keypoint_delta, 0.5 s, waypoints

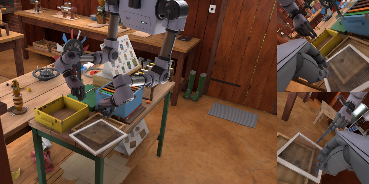R -279 738 1306, 11 99 -10, 73 -15 -67, 3, tips 15 38 124, 21 56 125, 5 56 125, -11 40 66, -27 38 59. L -106 738 1148, -11 99 9, 73 14 -67, 4, tips 15 -37 124, 21 -57 125, 5 -56 125, -11 -40 66, -27 -37 60. Base. Camera 962, 4 46 89, 100 -8 0

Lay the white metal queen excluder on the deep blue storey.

R510646499486504513515498489t500490500i501510499m500509500r500500500l500500500 L502647516513502490484496514t500509500i501490500m500491500r500500499l500500500 B500500500
